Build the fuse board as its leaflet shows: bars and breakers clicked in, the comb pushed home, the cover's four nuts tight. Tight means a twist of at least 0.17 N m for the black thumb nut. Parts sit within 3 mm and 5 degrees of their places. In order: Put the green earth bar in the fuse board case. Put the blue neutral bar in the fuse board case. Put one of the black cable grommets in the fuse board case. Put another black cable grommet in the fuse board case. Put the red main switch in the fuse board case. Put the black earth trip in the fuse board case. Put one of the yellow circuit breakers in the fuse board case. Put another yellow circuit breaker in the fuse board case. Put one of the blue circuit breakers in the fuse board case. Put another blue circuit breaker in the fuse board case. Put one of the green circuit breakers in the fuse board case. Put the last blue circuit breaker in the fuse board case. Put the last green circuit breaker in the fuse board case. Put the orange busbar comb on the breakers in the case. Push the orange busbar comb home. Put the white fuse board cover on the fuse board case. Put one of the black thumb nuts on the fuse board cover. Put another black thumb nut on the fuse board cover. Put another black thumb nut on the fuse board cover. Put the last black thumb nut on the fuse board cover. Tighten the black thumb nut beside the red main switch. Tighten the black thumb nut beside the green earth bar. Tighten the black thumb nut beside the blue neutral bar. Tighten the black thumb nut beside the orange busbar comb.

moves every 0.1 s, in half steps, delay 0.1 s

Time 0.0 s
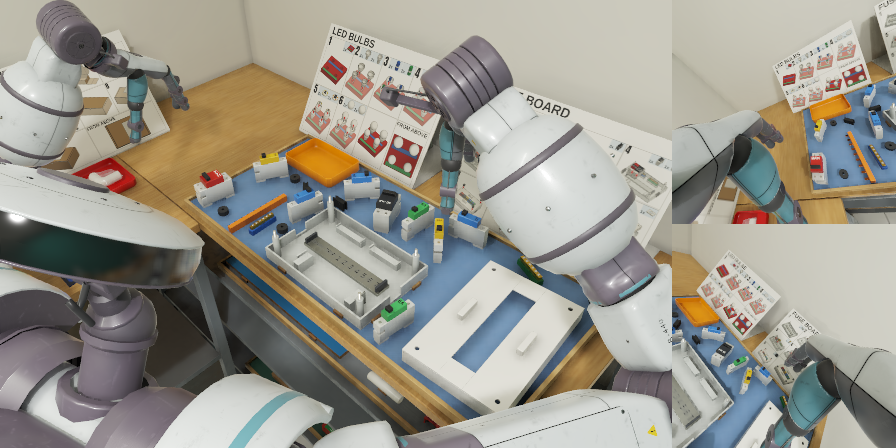C541 R549633431500600501545499589119t521487652i530630654m506630655e596647335 L406642504499600500455499411119t521513652i530370654m506370654e326671447

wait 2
R496502502501500502500
R493504504500500504500
R489508505502500508500e502502495
R485510510504500512500e503502489
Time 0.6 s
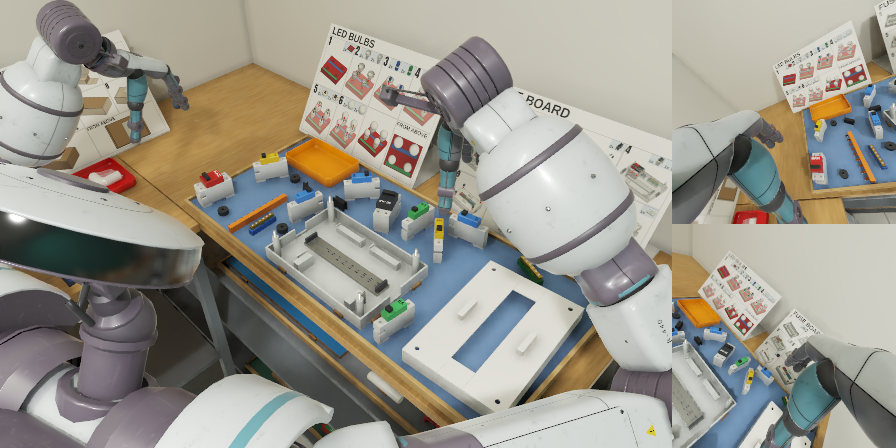C541 R548634431498600501545500589119t521487652i530630654m506630655e596647335 L406642504499600500455499411119t521513652i530370654m506370654e326671447

R481510512506500515500e502504490
R475512513506500520500e502508490
R469514514506502524500e502510490
R465514516506502529500e503510487
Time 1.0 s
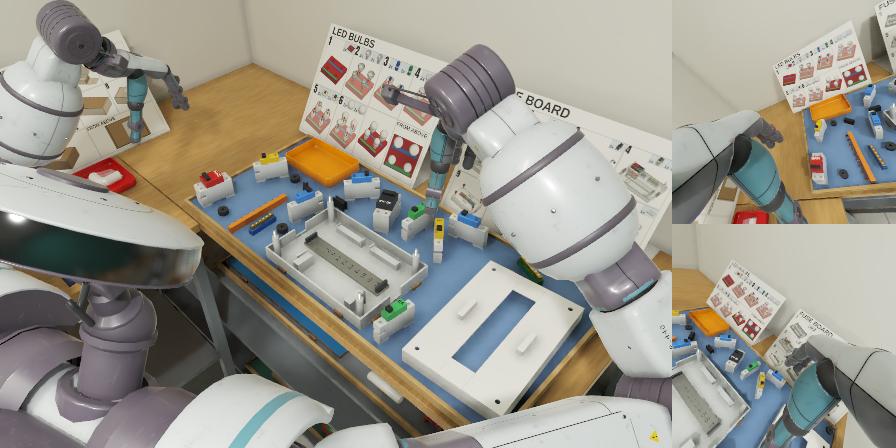C541 R542636434484599505546503589119t521487652i530630654m506630655e597649333 L406642504499600500455499411119t521513652i530370654m506370654e326671447

R461514516505502531500e503510485
R456514516505504536500e502512486
R454512515505504540500e501514484
R452508516505506545500e502514481
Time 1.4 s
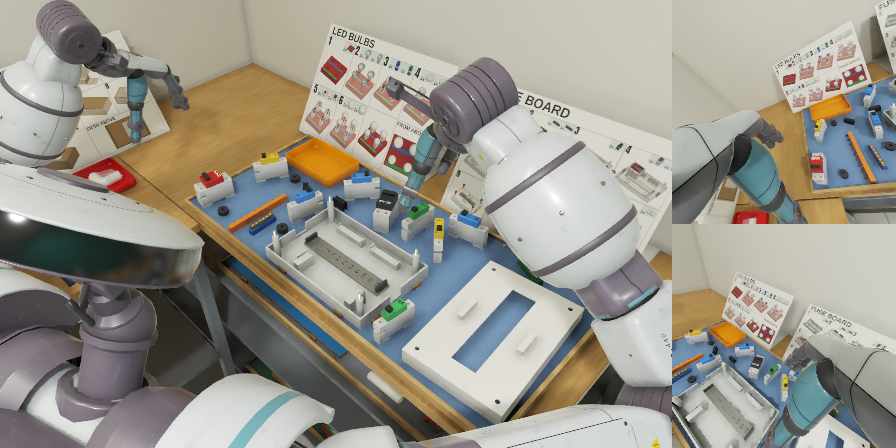C541 R533639437463593508546511588119t521487652i530630654m506630655e597650332 L406642504499600500455499411119t521513652i530370654m506370654e326671447

R449504515503508550500e502514479
R446500514501510555500e503516476
R448494513499512559500e504516473
R451490514496514563500e502516474
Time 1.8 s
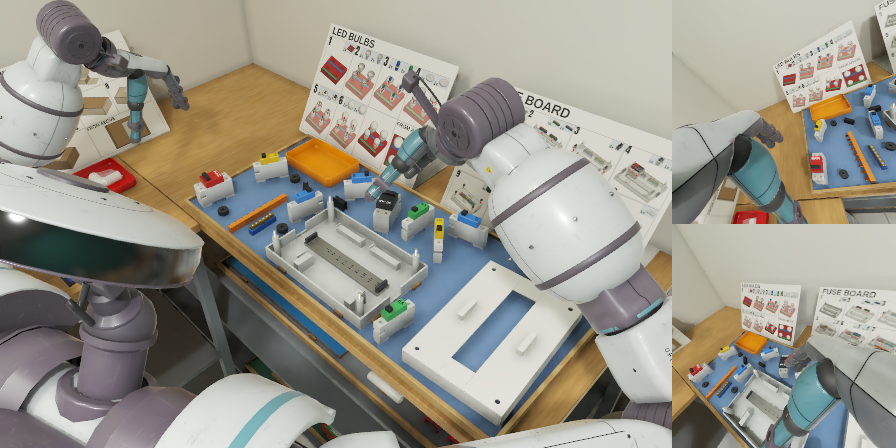C541 R519638441429569513543529585119t521487652i530630654m506630655e598654327 L406642504499600500455499411119t521513652i530370654m506370654e326671447

R455482514493516569500e503516471
R463476515490518573500e504518469
R472472515487520576500e501518470
R484464517485520580500e501518468
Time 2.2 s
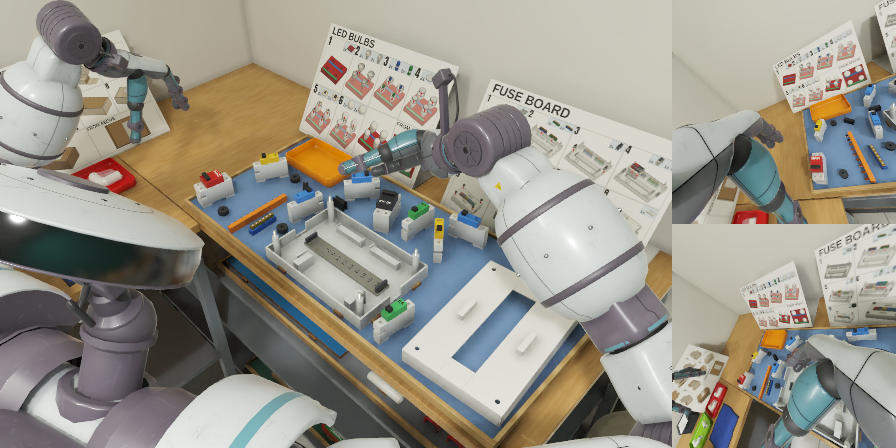C541 R509631444406527519532555577119t521486652i530630654m506630655e598657321 L406642504499600500455499411119t521513652i530370654m506370654e326671447

R496462518479522583500e501516468
R508460520477522586500e501514468
R520456521474524590500e500514469
R532452522470522594500e501512468
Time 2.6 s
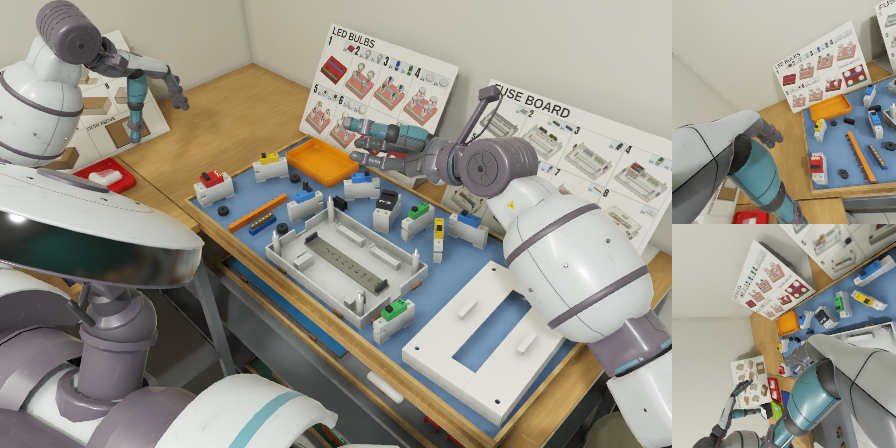C541 R510620449410472535500578563119t521486652i530630654m506630654e598660315 L406642504499600500455499411119t521513652i530370654m506370654e326671447

R544452520467520598500e501510470
R553452520466518601500e500510473
R555454515466514601500e501504475
R553458511464510597500e501500479
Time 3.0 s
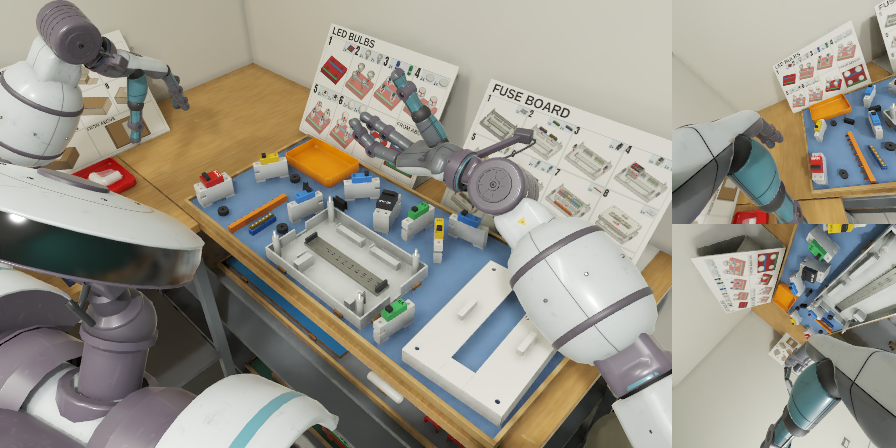C541 R520609454446435554456576548119t521486652i530630654m506630654e599661311 L406642504499600500455499411119t521513652i530370654m506370654e326671447

R551464508464506593500e501500484
R546472506467504589500e502498486
R544486507466502587500
R541498506464502584500
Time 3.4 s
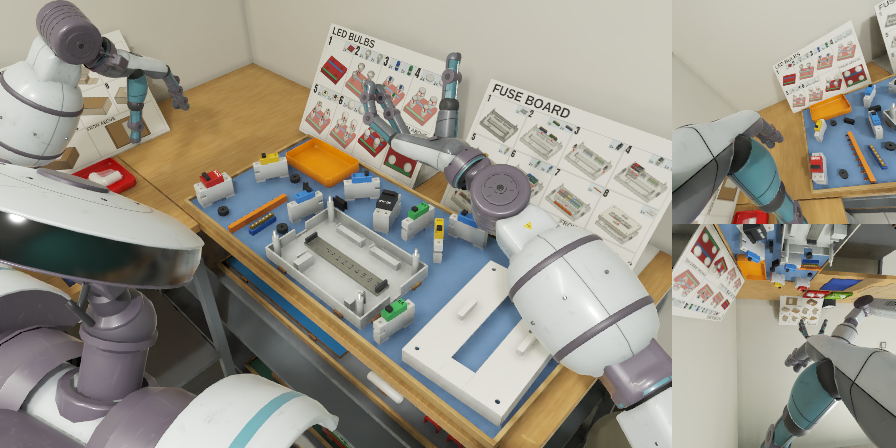C541 R534602457501434575413536532119t521486652i530630654m506630654e599660307 L406642504499600500455499411119t521513652i530370654m506370654e326671447

R541510506463502582500
R539520507463504582500
R539532509462506580500e500500496
R542542512461508581500e501498497
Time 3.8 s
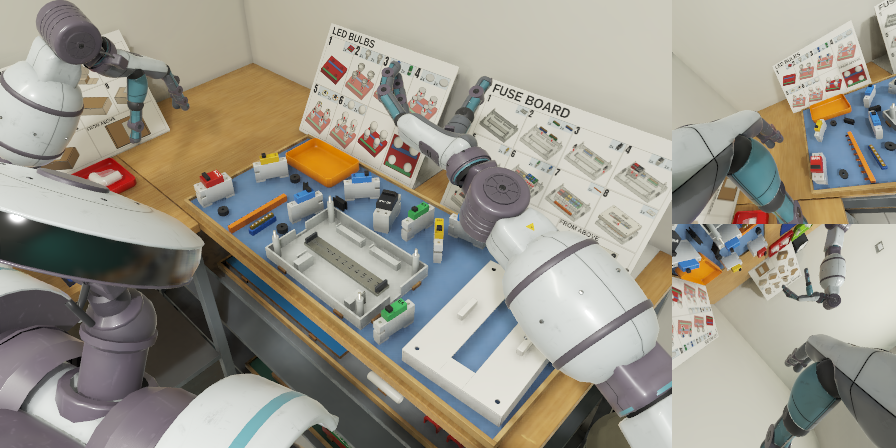C541 R544607459534469589406488531119t521486652i530630654m506630654e599659305 L406642504499600500455499411119t521513652i530370654m506370654e326671447

R546550510459512582500e502494499
R550556510458518580500
R551558508460522575500
R552556505461526569500e502486513
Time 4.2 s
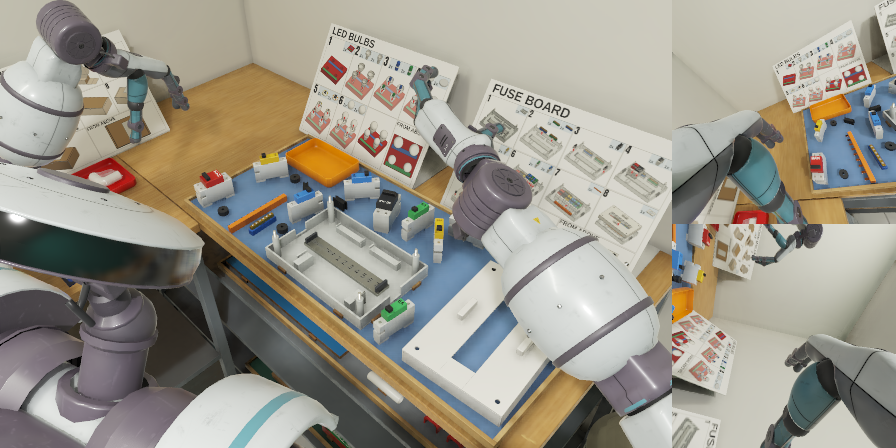C541 R556621461547521586430450551119t521486652i530630654m506630654e599658306 L406642504499600500455499411119t521513652i530370654m506370654e326671447

R550554501463528564500e503482514
R546550497465530559500e504482516
R540548491467530555500e501486520
R536544486469530550500e502486517
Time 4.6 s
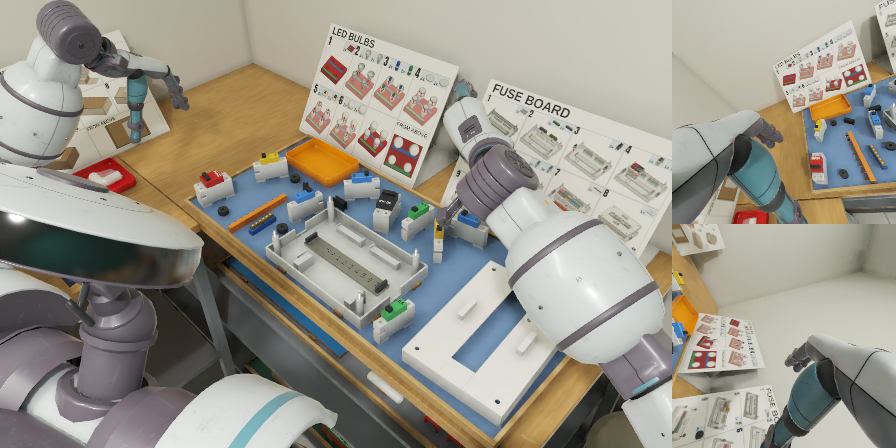C541 R565634460543562565469443576119t521486652i530630654m506630654e600655309 L406642504499600500455499411119t521513652i530370654m506370654e326671447

R531540482471530544500e502486517
R522536477472530541500e501484520
R517534476473530539500e500486518
R513530473474528533500e500486518
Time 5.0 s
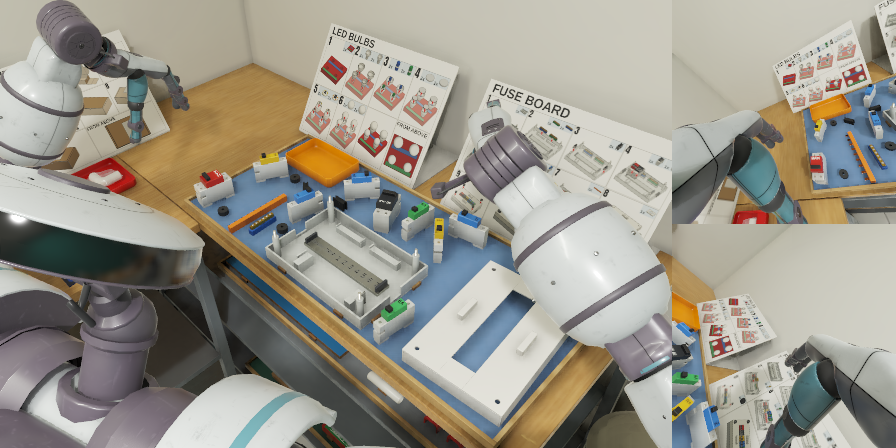C541 R570644454531586541504455589119t521486652i530630654m506630654e600652312 L406642504499600500455499411119t521513652i530370654m506370654e326671447

R508526471475526531500e501486515
R505522470476524528500
R503518471479522524500
R501518470480522522500
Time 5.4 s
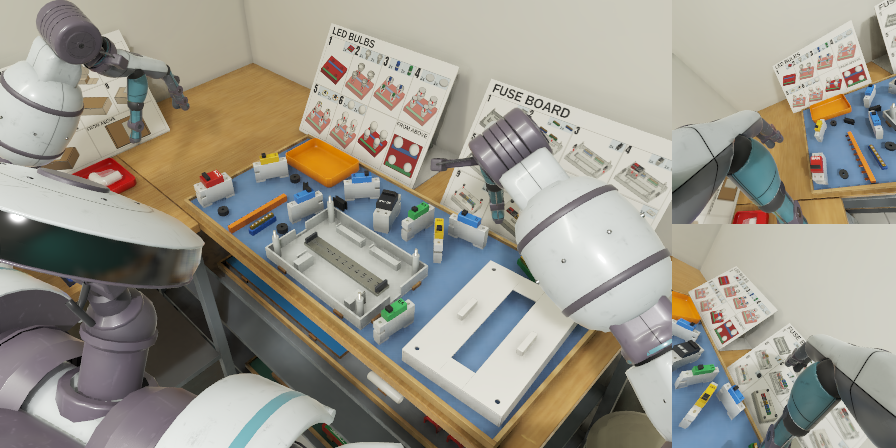C541 R571649448518595524525472593119t521486652i530630654m506630654e600650314 L406642504499600500455499411119t521513652i530370654m506370654e326671447

R500512473481520519500
R499508476481516516500e501484511
R498506479484514513500
R498506479487512509500
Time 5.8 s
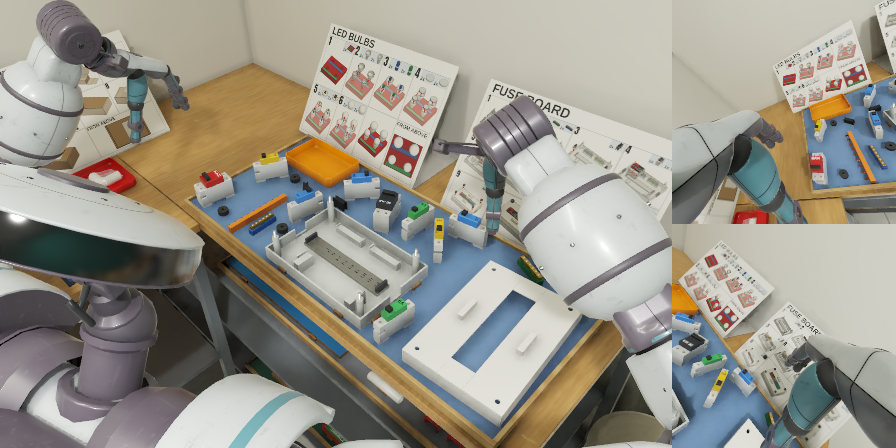C541 R570652441507599509541489591119t521486652i530630654m506630654e600648316 L406642504499600500455499411119t521513652i530370654m506370654e326671447

R498504483488510508500
R500502487490508507500
R500502491494506505500
R499502494496504505500
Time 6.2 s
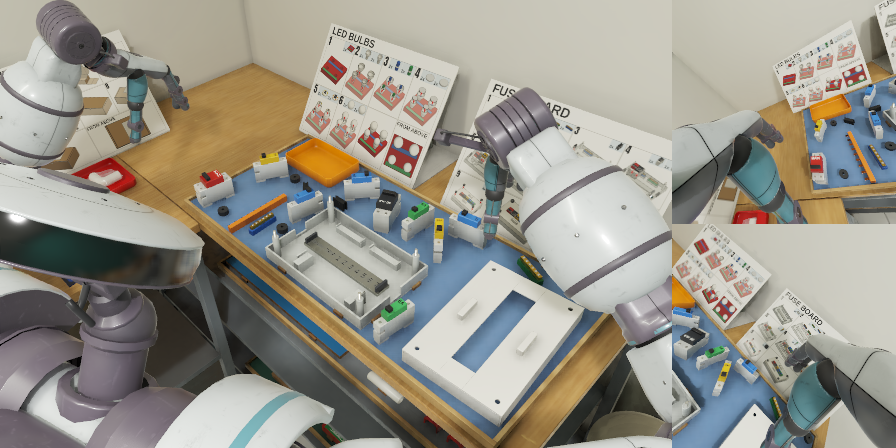C541 R570653437501600501548499588119t521486652i530630654m506630654e600647317 L406642504499600500455499411119t521513652i530370654m506370654e326671447

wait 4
Ri501500500
Ri502500500m502500500
Ri503500500m503500500
hold
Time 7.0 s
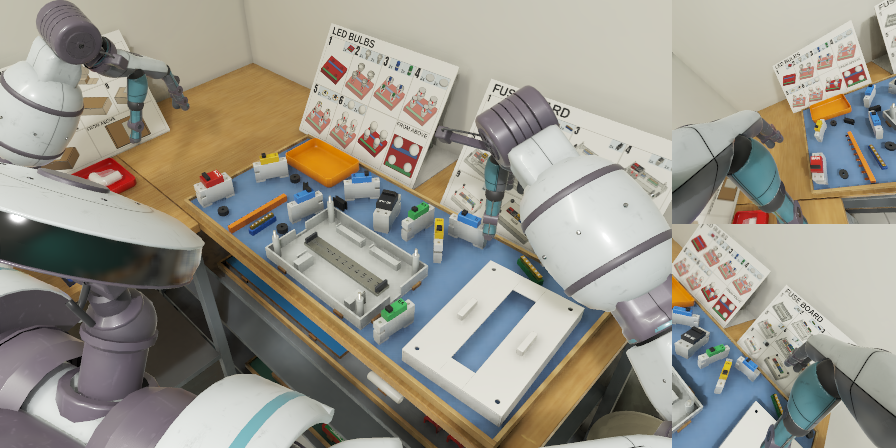C541 R569653437500600500548500587119t521486652i531629654m506630654e600647318 L406642504499600500455499411119t521513652i530370654m506370654e326671447

hold
hold
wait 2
R504508500500506500500t500503501i501494501m500497500
R510516502502512499500t500506501i501491501m500493500
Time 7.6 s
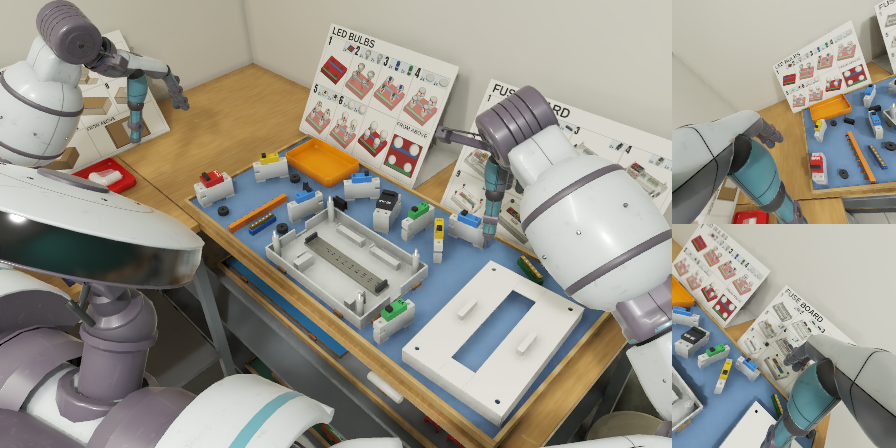C541 R570653437500600500549500587119t521486652i533629654m509630654e600647318 L406642504499600500455499411119t521513652i530370654m506370654e326671447

R518530504501520497500t500509501i500489500m500491500
R525540505501526497500t500510500i500490500m500490500
R529546508504530498500t500510500i500490500m500490500
R531548509503532496500t500510500i500490500m500489500e497514504
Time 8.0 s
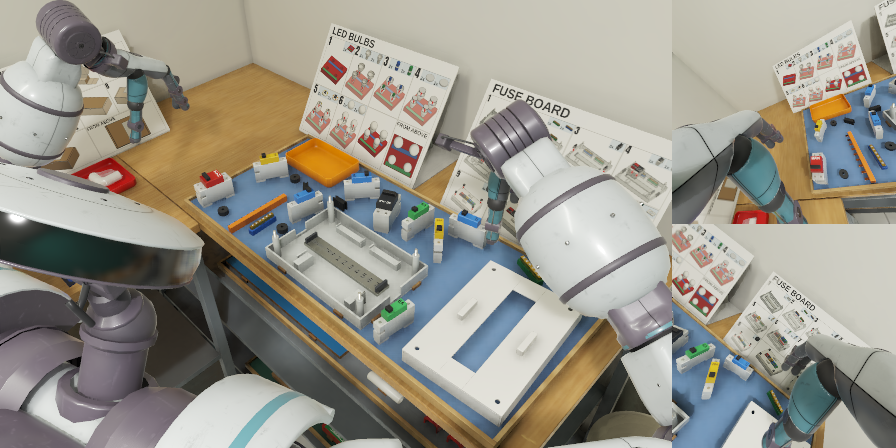C541 R575661438501600502565498576095t522500653i534613655m509617654e600650318 L406642504499600500455499411119t521513652i530370654m506370654e326671447

R531550509503532496500t500510500i500490500m500489500e497510508
R530550510503534496500t500511500i500490500m500489500
R530552510503534496500t500511500i500490500m500490500
R530550510502532495500t500511500i500489500m500490500
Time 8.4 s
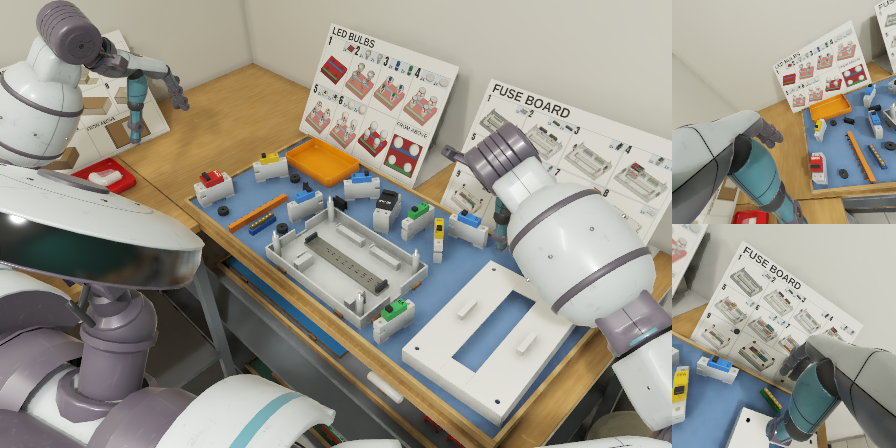C541 R581671440503600503580496560071t522511653i534601655m509604654e599652319 L406642504499600500455499411119t521513652i530370654m506370654e326672447

R531550509502532495500t500510500i500489500m500489500
R530550507502532495500t500509500i500489500m500489500
R526550507500530496500t500509500m500489500
R522548507501526497500t500509500i500495500m501490500
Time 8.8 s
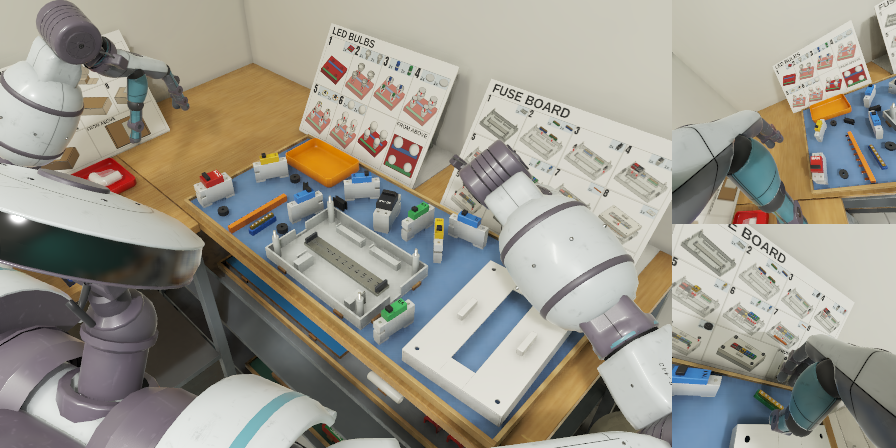C541 R588683442506600503593493537042t522525653i534586655m509589655e597659324 L406642504499600500455499411119t521513652i530370654m506370654e326671447

R514538506501516497500t500509500i500496500m501495500e495510512
R508528503499508498500t500503500m500497500
R503512501t500503500
Rt500503499i500497499m500497499
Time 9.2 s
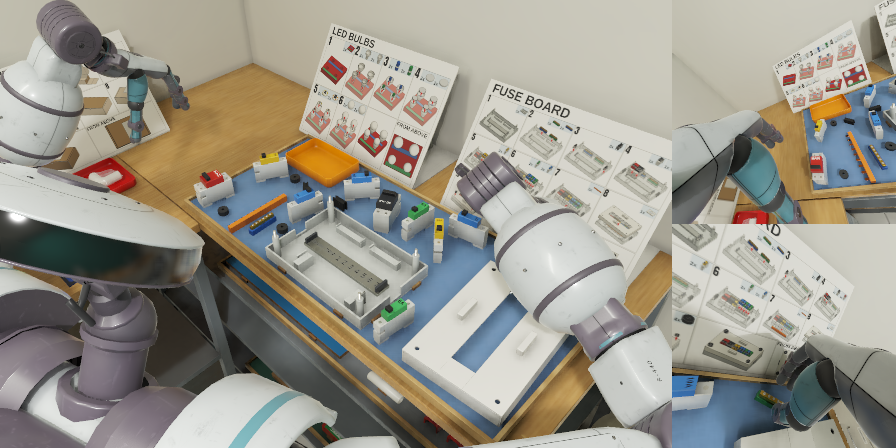C541 R591689443507600502595492529030t522532653i534582655m509583655e597660326 L406642504499600500455499411119t521513652i530370654m506370654e326671447

Rt500501500i500499500m500499500
Rt500501500i500499500m500499500
R500502500i500501500m500501500
R500506500i500501500
R500512500
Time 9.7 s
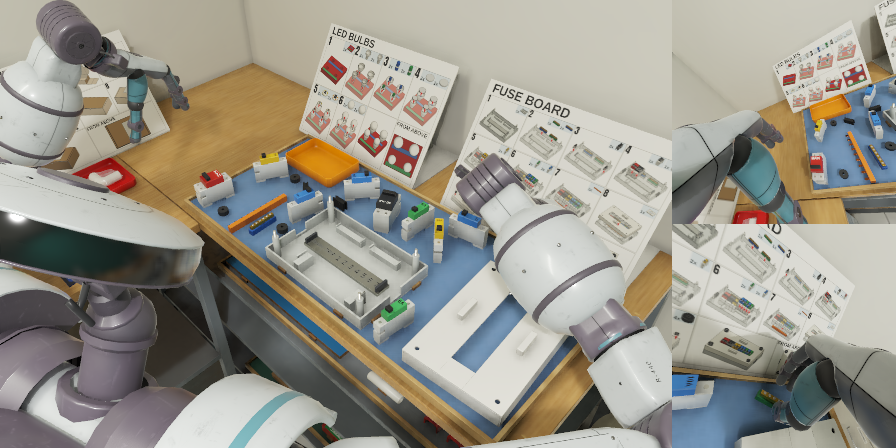C541 R590690443507600502595492530027t522534653i534581654m509582654e597661326 L406642504499600500455499411119t521513652i530370654m506370654e326671447

R501522502502498499500
R503530501t500501500i500499500m500499500
R502528499t500505500i500496500m500496500
R500520500
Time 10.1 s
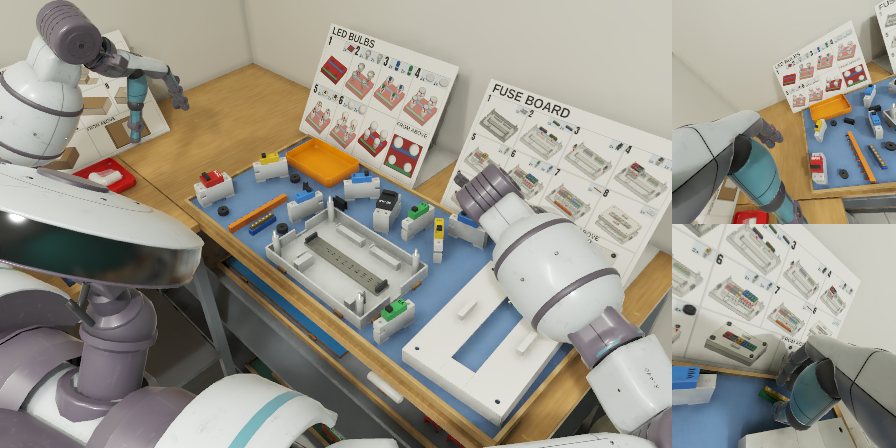C541 R591694443508600503595492530026t522535653i534581654m509581654e596662325 L406642504499600500455499411119t521513652i530370654m506370654e326671447

Rt499504500i500495500m500496500
Rt499504500i500495500m500496500
R500500500t500504500i500495500m500496500
Rt500504500i500495500m500496500
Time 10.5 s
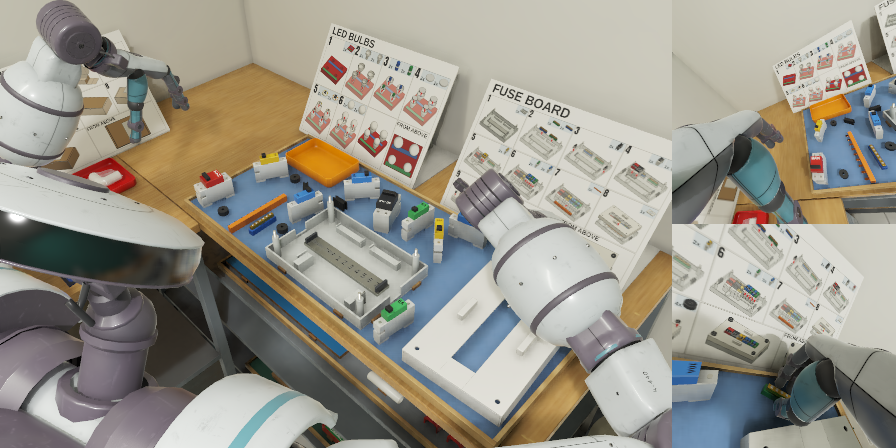C541 R591696443508600503595492530014t521540653i534575655m509576654e596664324 L406642504499600500455499411119t521513652i530370654m506370654e326671447

Rt500504500i500495500m500496500
Rt500499500i500497500m500496500
Ri500501500m500495500
Rt500504499i499497499m500499500
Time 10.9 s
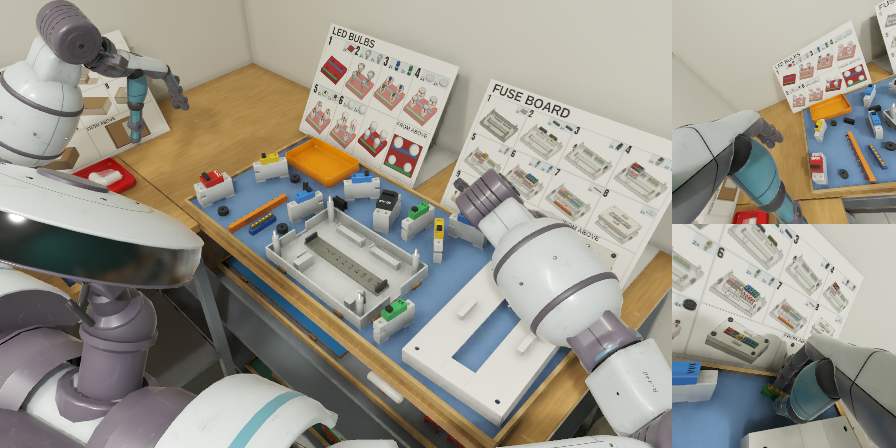C541 R591696443508600503595491530010t521541653i534571655m509571655e596663324 L406642504499600500455499411119t521513652i530370654m506370654e326671447

R500500500t501509498i499496499m500499499
R500490500
R500478500
R500458500t500505499i500496499m499497499
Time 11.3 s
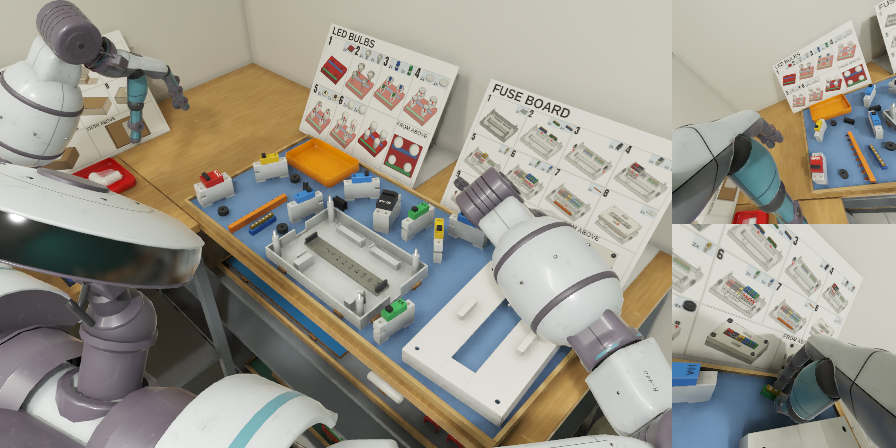C541 R591694443508600503595492530005t522545653i533570655m509572654e596663324 L406642504499600500455499411119t521513652i530370654m506370654e326671447

R500440500t500506498e505472509
R500428500t500507498i499495498m500496498e505466511
R496426500t501508498m500496498
R486434503500498500500t501509498m500495498
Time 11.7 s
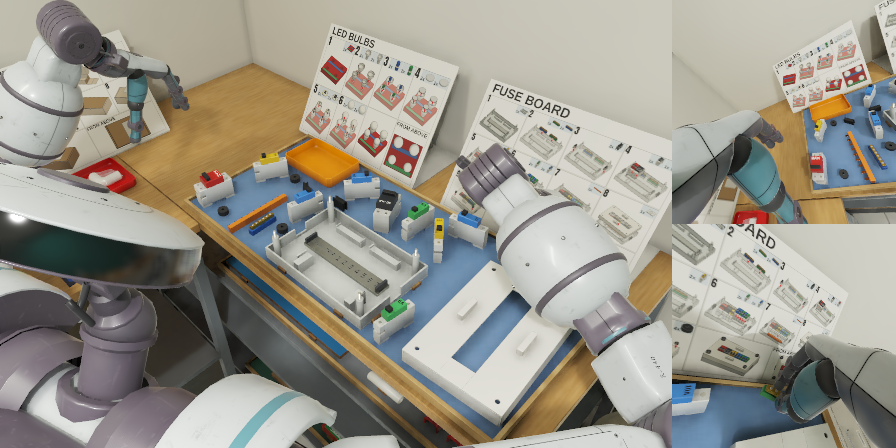C541 R591680443508600504595491530004t521545653i534569654m509571654e597657327 L406642504499600500455499411119t521513652i530370654m506370654e326671447

R470446507498494501500t501510497i499495498
R441462512500490500500t501511497i499494498
R410480517500484500500t501512496m499494497e491494539
R389494521499480498500e490488546
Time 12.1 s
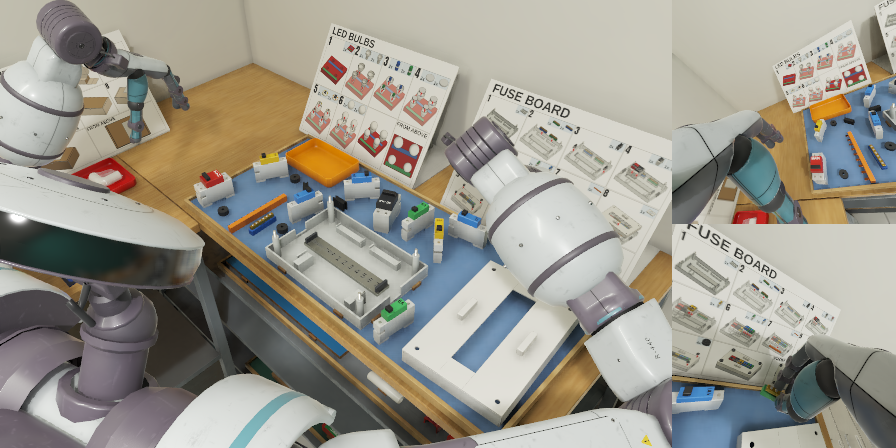C541 R578671445508600504592491537004t521546653i534569654m509571654e596655333 L406642504499600500455499411119t521513652i530370654m506370654e326671447

R381496523499480498500t501513496i499493498m499493497e492468547
R377500523499478498500e492452549
R379498522500478500500e490442550
R379500522500478500500e483448558
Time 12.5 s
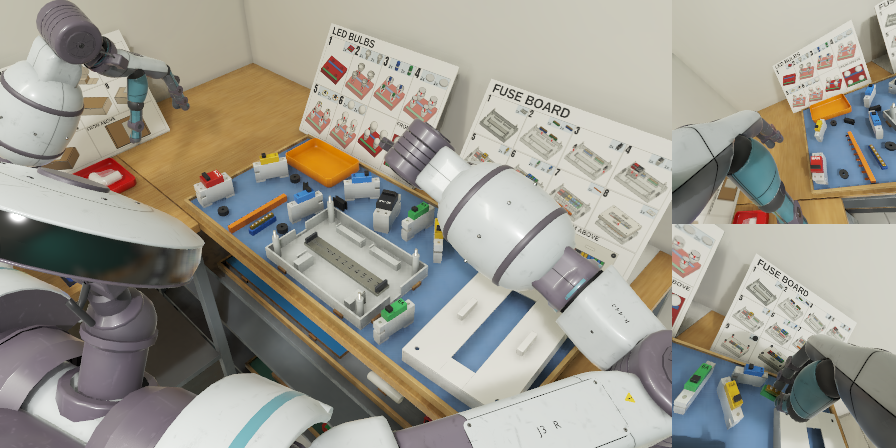C541 R556671449509599505586489550003t521546653i534569655m509570654e594649341 L406642504499600500455499411119t521513652i530370654m506370654e326671447

R379500522500480500500e478452563
R383502522500480500500e473452566
R394508521500480500500e474458558
R418524515501484502500e479486542
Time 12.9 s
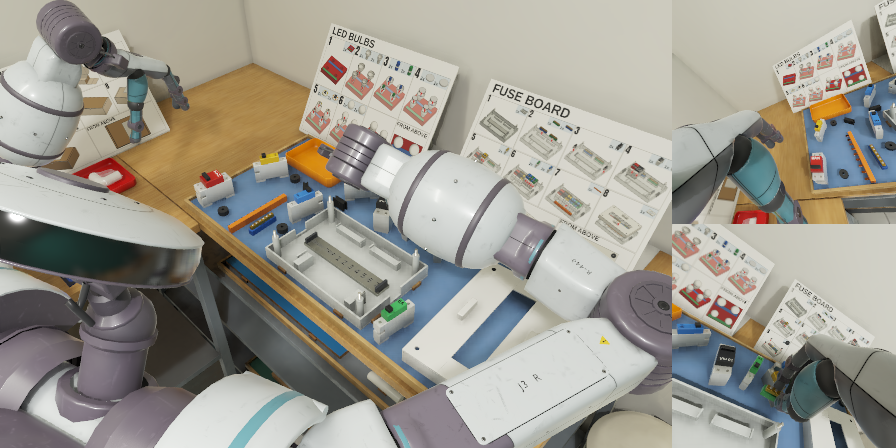C541 R530672454510599507577488562003t521546653i534569655m509570654e590638355 L406642504499600500455499411119t521513652i530370654m506370654e326671447

R445540510501490502500e482512531
R475558504e493530513
R491564500e500534500
R500552500e502528495
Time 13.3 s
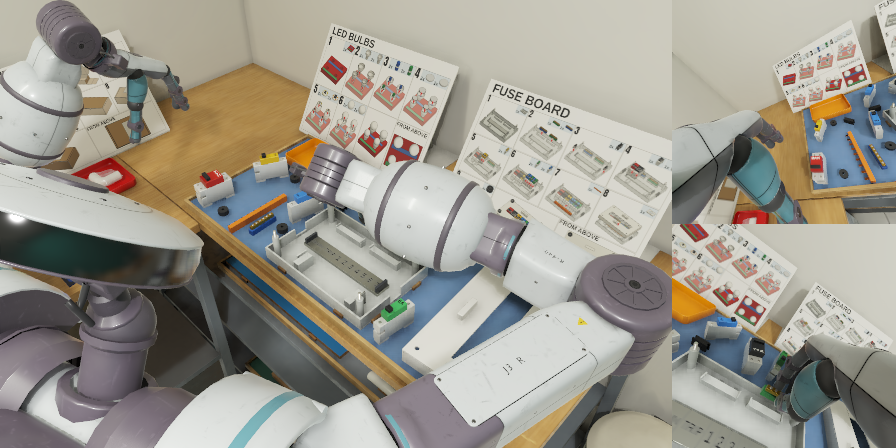C541 R520683456509599507573488567003t521546653i534569655m509570654e586641362 L406642504499600500455499411119t521513652i530370654m506370654e326671447

R500534500e504520494
R500516500e503508496
hold
hold
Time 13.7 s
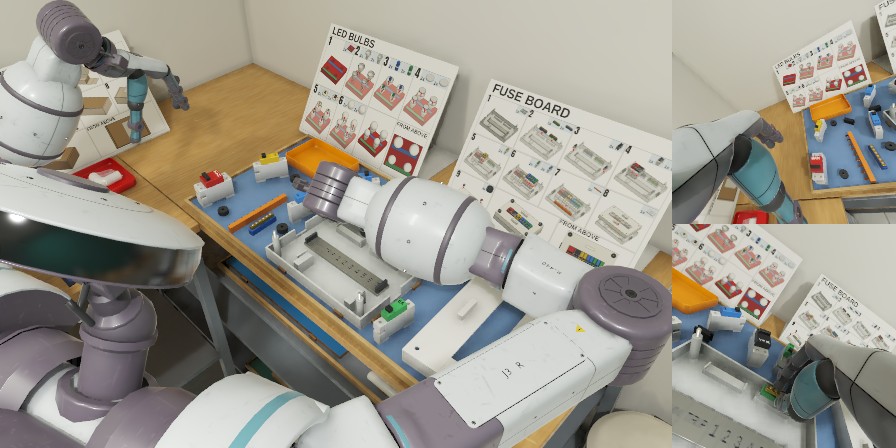C541 R520688456509599508573488567003t521546653i534569655m509570654e586643361 L406642504499600500455499411119t521513652i530370654m506370654e326671447

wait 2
R499496498501500502500
R499494498
R499498498
R500504500498500501500
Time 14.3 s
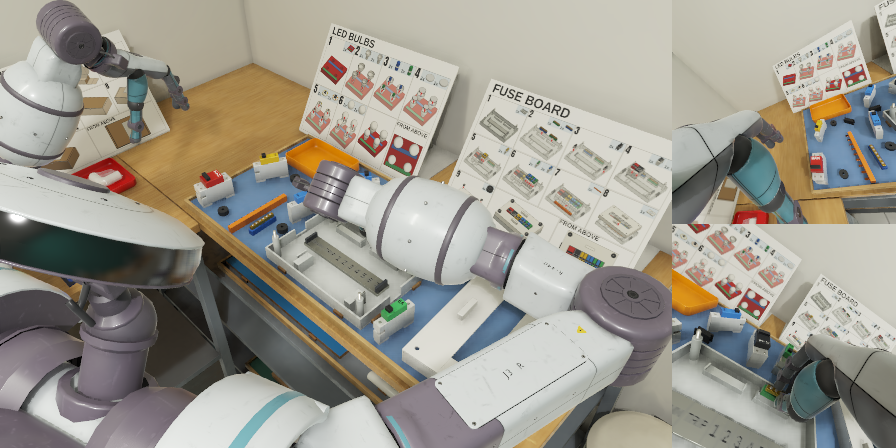C541 R520687456508599508574489567003t521546653i534569655m509570654e586643361 L406642504499600500455499411119t521513652i530370654m506370654e326671447

R500510500
R498512501
R498512501
R500508500
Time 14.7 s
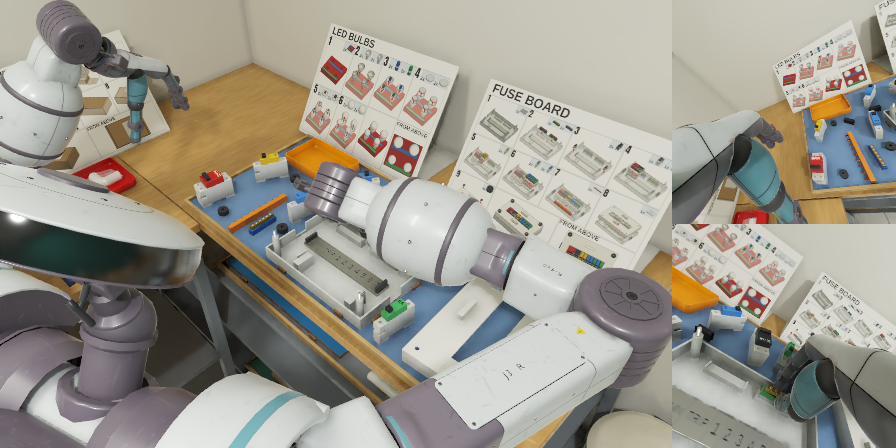C541 R520689456508599507574490567003t521546653i534569655m509570654e586644361 L406642504499600500455499411119t521513652i530370654m506370654e326671447

R501506497
R503502496
R502502499
R499504503i498492497m500494497
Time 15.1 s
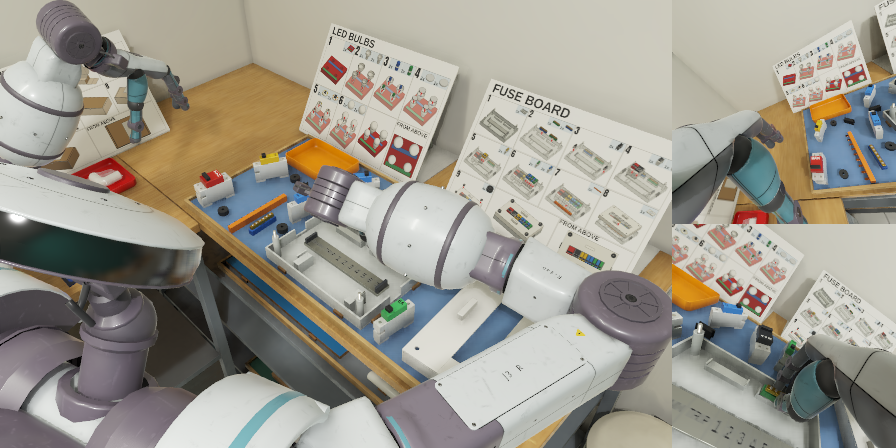C541 R520690455507599507574490567003t521546653i534569655m509570654e586645361 L406642504499600500455499411119t521513652i530370654m506370654e326671447

R498508501
R500510500
R502512499
R500512500
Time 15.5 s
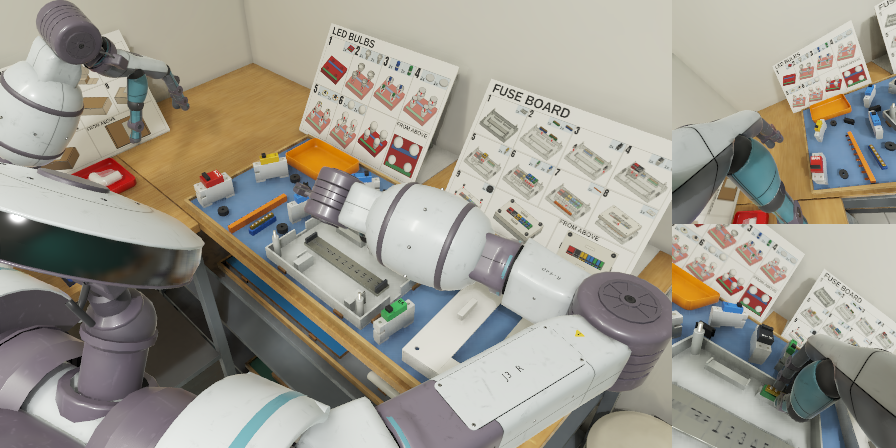C541 R520691456508599507574489567003t521546653i534568655m509570654e586646361 L406642504499600500455499411119t521513652i530370654m506370654e326671447

R500506500
R500500500
R500496500
R500494500
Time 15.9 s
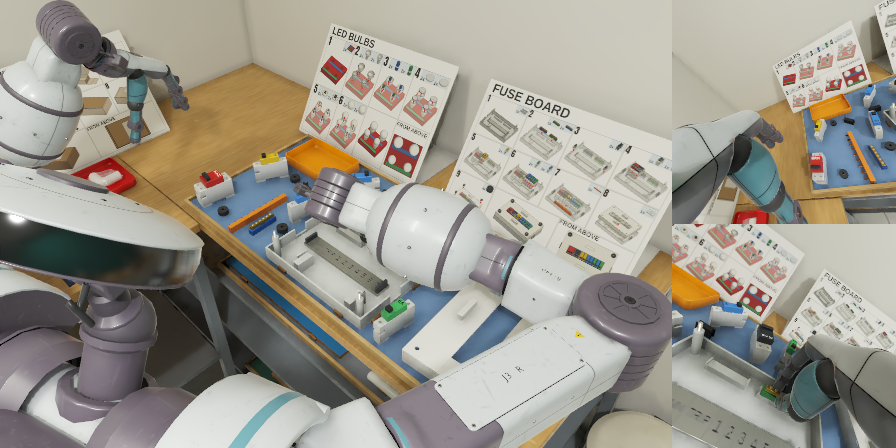C541 R520691456507599507574490567003t521546653i534569655m509570654e586646361 L406642504499600500455499411119t521513652i530370654m506370654e326671447

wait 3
Li501500500
Li502500500m502500500
Li503500500m503500500
hold
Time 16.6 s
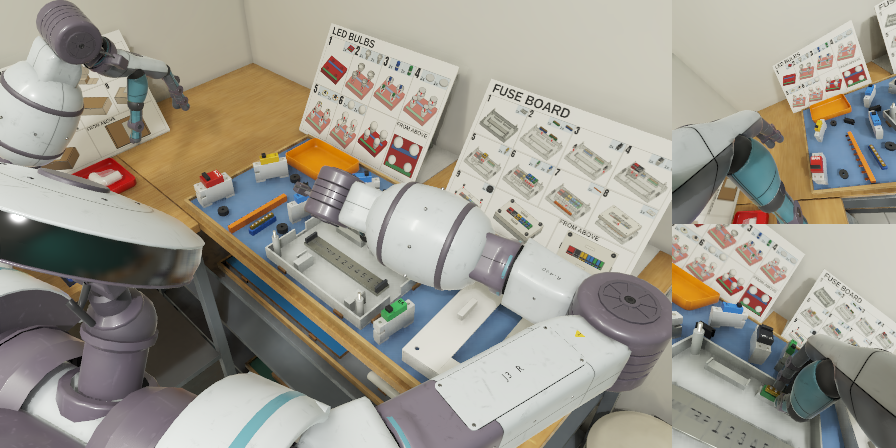C541 R520691456507599507574490567003t521546653i534569655m509570654e586645361 L406642504499600500455499411119t521514652i531371654m506370654e326671447

hold
hold
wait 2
R502504499 L509508495500494500500t500497501i501506501m500503500e487490496
R502510499 L520518492502484499500t500494501i501510501m500507500e475478490
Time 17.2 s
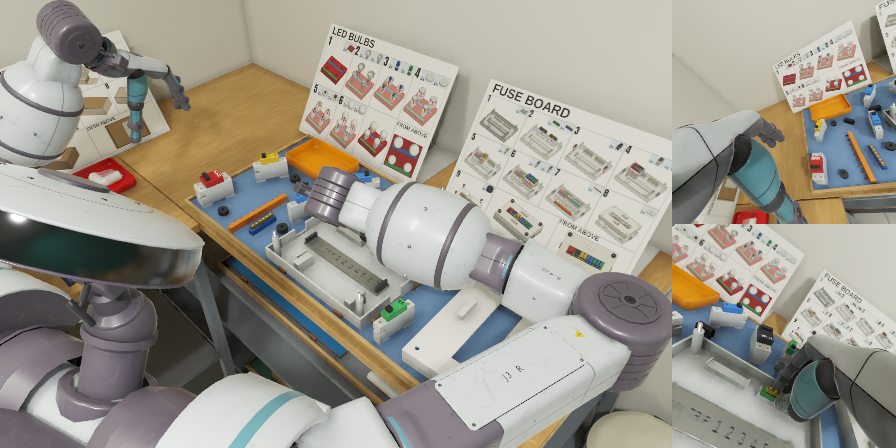C541 R520691456507599507574490567003t521546653i534569655m509570654e586645361 L406643504499600500455499411119t521514652i533371654m509370654e326671447

R499508498 L534532487502472499500t500491501i500511500m500510500e473472491
R500510500t501509497i499494498m499496498 L549546482502464499500t500490500i500510500m500510500e484468499
R500508500t500503499i500498499m500498499 L559558479502456499500t500490500i500509500m500510500e495468507
R502504499t500499500i500501500m501500500 L562560477504452498500t500490500i500510500m500510500e508466516
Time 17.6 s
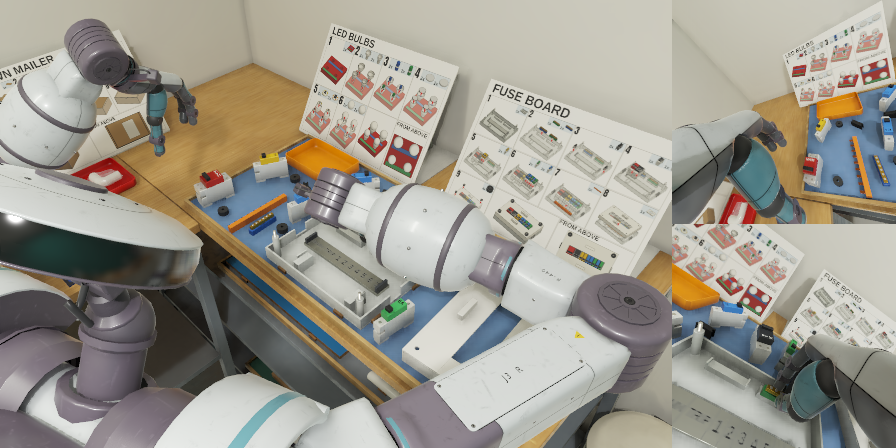C541 R520691456508599508574489567003t521546653i534569655m509570654e586646361 L414651501499600501476500403098t522502653i534386655m509382654e322666446

R502502499m500501500 L562560477504452498500t500490500i500510500m500511500e526466525
R501496497t500499500 L561558478502454499500t500489500i500510500m500511500e539470532
R501490497t500499500i500501500m500501500 L553550480502460499500t500489500i500511500m500511500e543474532
R501484497t500497500i500503500m500503500e503486496 L545542483503466501500t500489500i500511500m500511500e538462530
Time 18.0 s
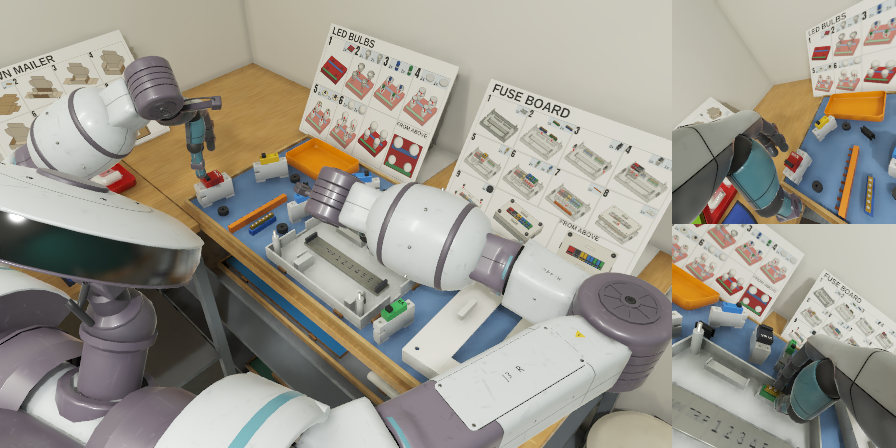C541 R520690455508599507574490567007t521544653i534571655m509572654e586645361 L428665496499600503515503401067t522487653i534401655m509398654e329658453

R503480496500498500500t500494500i500508500m500507500 L541536483503470501500t500490500i500511500m500511500e527436527
R505474488500492500500t500494500 L539534484502470499500t500491500i500510500m500510500e529418526
R511468478499486503500 L539536484500470500500t500491500i500510500m500510500e536414526
R518462473497484504500 L539538484500470500500t500490500i500505500m500510500e547414525
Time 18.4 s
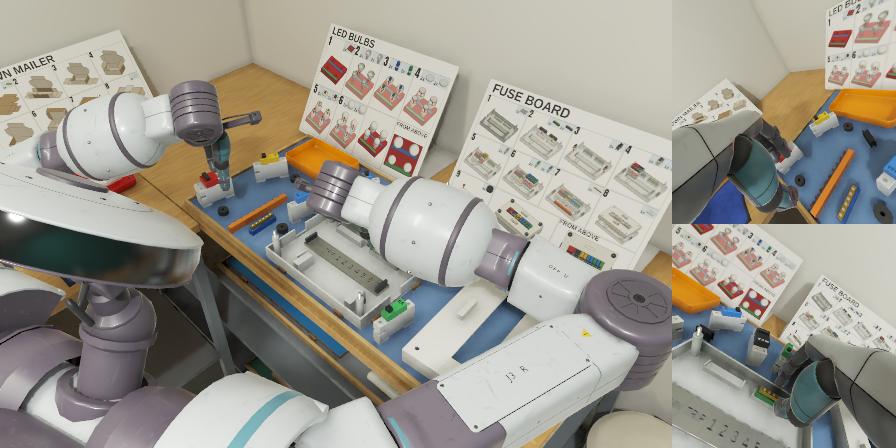C541 R521686454507599507571490570019t521538653i534578655m509578654e587643359 L435672493498600504534505406044t522476653i534413655m509410655e334647457

R526458462496476505500 L545542483501466502500t500490500i500506500m500505500e559412528
R535448446496464505500 L553548480501462502500t500491500m500505500e581414530
R546444432496456505500 L553552480501460502500t500496500m500504500e595424528
R549440425494454505500 L548552480501462502500t500501500m500501500e595450523
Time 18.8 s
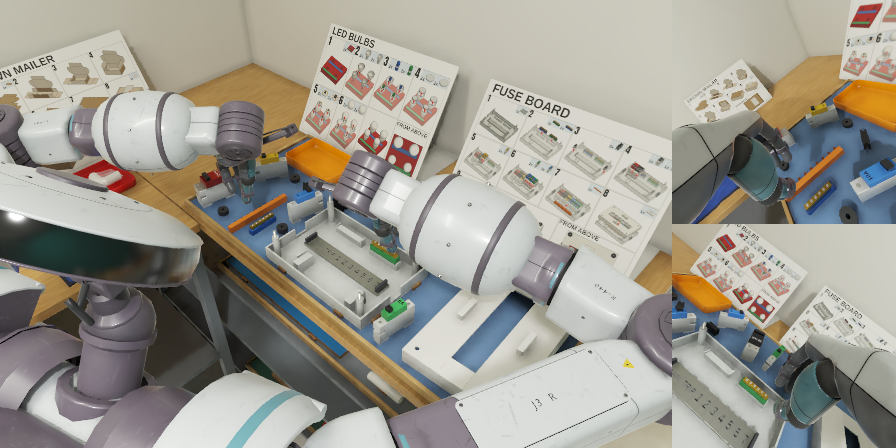C541 R527676444504600505555493583021t521537653i534578655m509579654e594638344 L445682489496600504558506418025t522465653i534420655m509419655e347629463

R546446427491454505500 L537546485501470502500t500496499i500503499m500502499e581470517
R538460438493460504500 L523538493501482502500t500499500i500501500m501501500e550482510
R527476457496470505500 L511522499500492500500t500498500i500501500e527492504
R516492474497482504500 L504508498t500494498i499503499m500503499e510500502
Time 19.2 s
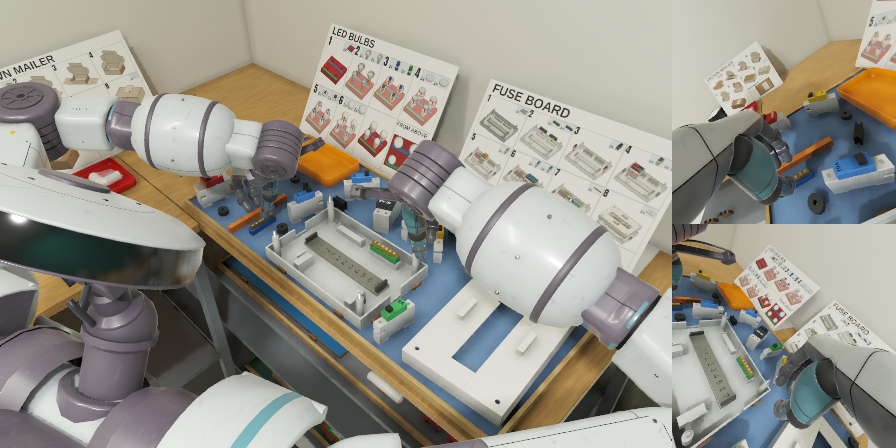C541 R536666429501600501524498597021t521537653i534578655m509579654e601633314 L452691487494600505572507431021t522463653i534422655m509421654e364620467

R507502487496492502500 Lt500499500i500499500m500501500e500502500
R503504496498498501500 L500500500500500500500
Lm500499501
hold
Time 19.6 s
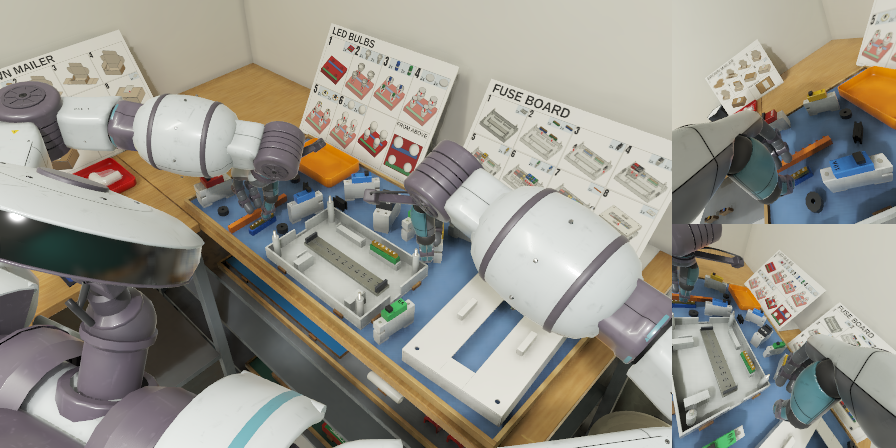C541 R537666427500600500521500598021t521537653i534578655m509579654e601633311 L452691487494600505572507431020t522462653i534421654m509422655e364621467

Lt500501500
L500502500
L498508501e502492499
L501518502500502500500e504478498
L503526501500504500500e508474498
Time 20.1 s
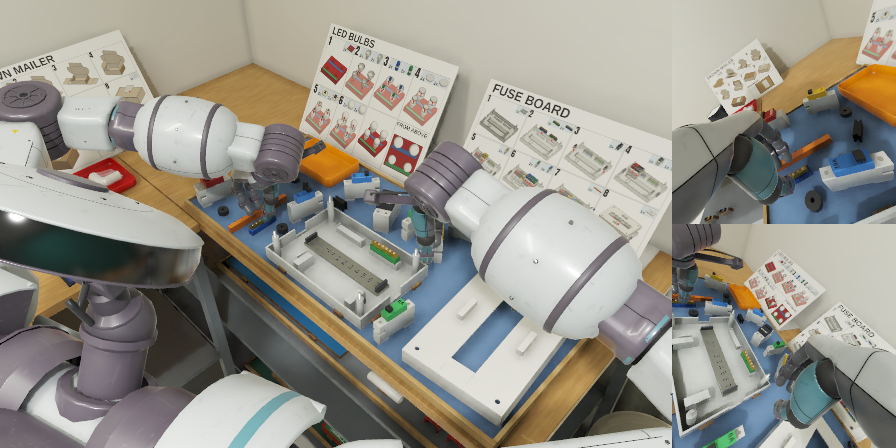C541 R537666427500600500521500598021t521537653i534578655m509579654e601633311 L452693487494600505572507431021t521463653i534421654m509421655e364619467

R502500499 L502530499t500497500i500503500m500504500e506476499
Re500500500 L500524500t500495500i500505500m500506500e506482499
L500514500i500505500m500506500e506488499
Lt500496500i500505500m500506500e502492499
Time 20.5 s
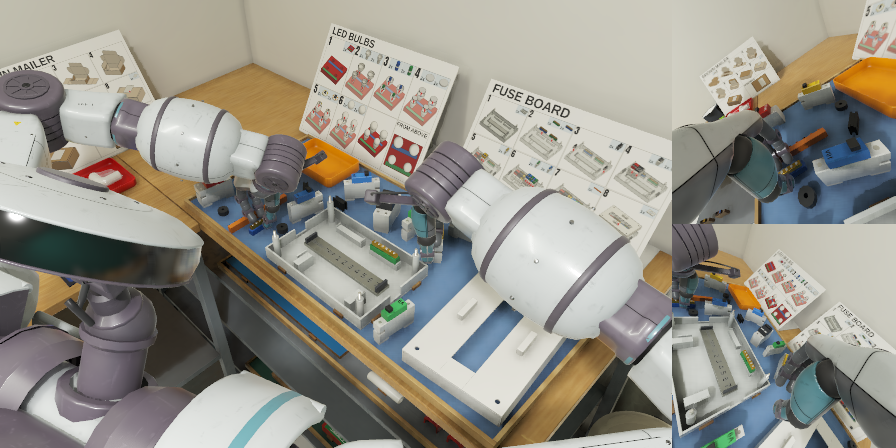C541 R537666427500600500521500598021t521537653i534578655m509579654e601633311 L452698487494600505571507430012t522459653i534426655m509427655e366615467

L500500500499502498500t500496500i500505500m500503500
Lt500501500i500505500m500500499
L500502500500500500500t500498499i500501499m500503498
Lt500494498i499502499m500505498
